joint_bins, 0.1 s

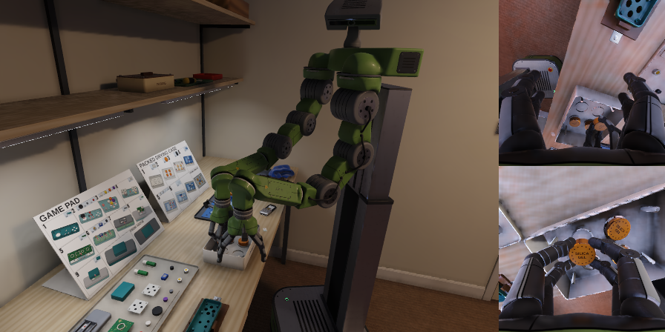R joints -40 37 15 33 147 103 -43, 505 163 65, -1 -1 -100, -63 -77 1, 17, tips 19 -16 146, 18 17 146, -18 18 146, -18 -17 146. L joints 20 -10 41 80 56 -142 -146, 445 331 116, 1 -1 -100, 100 -2 1, 125, tips 18 71 147, 18 -70 147, -18 -70 147, -18 71 147. Torso joints 802. Base. Camera 515 1129 730, -10 -93 -35, -100 9 3

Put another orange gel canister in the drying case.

128 128 128 128 128 128 128 4 128 128 128 128 128 128 128 128 128 128 128 128 128 128 128 128 128 128 128 254 128 128 128 128 128 128 128 128 128 128 128 128 128 128 128 128
